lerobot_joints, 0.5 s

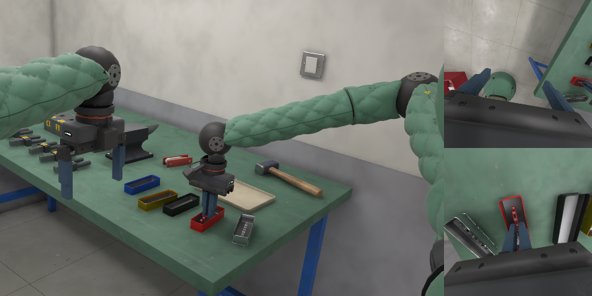R joints -44 115 32 111 102 -71 -57, 681 -491 28, 0 0 -100, 100 4 0, 6. L joints 101 15 -84 93 101 -98 80, 727 -139 211, 0 0 -100, 0 -100 0, 110. Torso joints 499. Camera 171 356 540, 48 -82 -31, -84 -53 11
{"right_j1.pos": -43.7, "right_j2.pos": 114.7, "right_j3.pos": 32.0, "right_j4.pos": 111.3, "right_j5.pos": 101.6, "right_j6.pos": -70.5, "right_j7.pos": -57.3, "right_grip.pos": 6, "left_j1.pos": 100.9, "left_j2.pos": 14.8, "left_j3.pos": -84.3, "left_j4.pos": 93.3, "left_j5.pos": 100.7, "left_j6.pos": -97.6, "left_j7.pos": 79.6, "left_grip.pos": 100, "t1.pos": 499.2}

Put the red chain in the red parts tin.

{"right_j1.pos": -44.3, "right_j2.pos": 114.8, "right_j3.pos": 31.6, "right_j4.pos": 111.4, "right_j5.pos": 100.6, "right_j6.pos": -69.3, "right_j7.pos": -56.9, "right_grip.pos": 19, "left_j1.pos": 100.9, "left_j2.pos": 14.9, "left_j3.pos": -84.3, "left_j4.pos": 93.3, "left_j5.pos": 100.7, "left_j6.pos": -97.6, "left_j7.pos": 79.6, "left_grip.pos": 100, "t1.pos": 499.2}
